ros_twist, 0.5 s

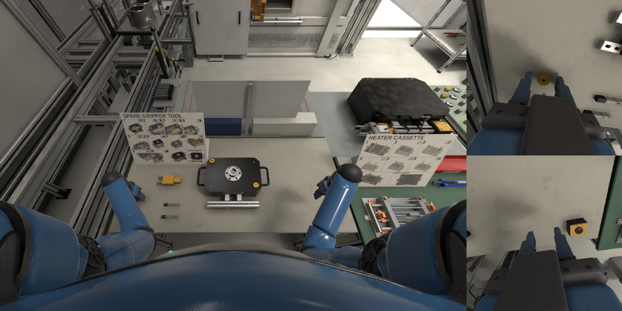R 368 -400 132, 0 0 -100, 0 -100 0, 40. L 394 488 22, 0 0 -100, 2 -100 0, 48. Base. Head 0 58. Camera 99 0 906, 53 0 -85, 0 -100 0

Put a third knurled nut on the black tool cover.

right_twist: {linear: {x: 0.000, y: 0.000, z: 0.000}, angular: {x: 0.00, y: 0.00, z: 0.00}}
right_gripper: {position: 0.040}
left_twist: {linear: {x: -0.001, y: 0.000, z: -0.009}, angular: {x: 0.00, y: 0.00, z: 0.00}}
left_gripper: {position: 0.012}
cmd_vel: {linear: {x: 0.000, y: 0.000}, angular: {z: 0.000}}
head: {pan: 0.00, tilt: 0.00}
